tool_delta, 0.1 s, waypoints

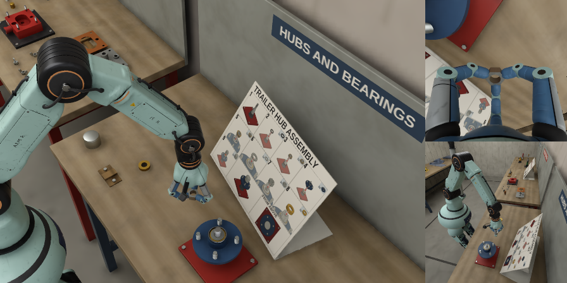R -64 1146 822, 1 100 0, -75 1 66, 23, tips 0 -22 131, 16 9 132, -16 8 132. Base. Camera 1242, -1 75 67, 100 1 0

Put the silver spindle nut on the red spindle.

R521446456499501482485t500507496i488493492m513494492 B500500500
